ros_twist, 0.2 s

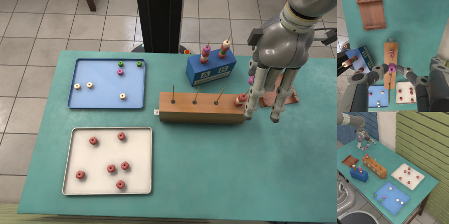R 491 359 1063, 5 1 -100, 99 15 5, 17, tips 0 -23 175, 30 105 172, 0 17 177, -30 99 175. Base. Camera 797 184 1512, -36 -5 -93, -17 98 1

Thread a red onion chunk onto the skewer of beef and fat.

twist: {linear: {x: 0.002, y: 0.008, z: -0.021}, angular: {x: 0.00, y: 0.00, z: 0.00}}
gripper: {position: 0.002}
thumb: {thumb_x: 0.000, thumb_y: 0.000, thumb_z: 0.000}
index: {index_x: 0.000, index_y: 0.000, index_z: 0.000}
middle: {middle_x: 0.000, middle_y: 0.000, middle_z: 0.000}
ring: {ring_x: 0.000, ring_y: 0.000, ring_z: 0.000}
cmd_vel: {linear: {x: 0.000, y: 0.000}, angular: {z: 0.00}}
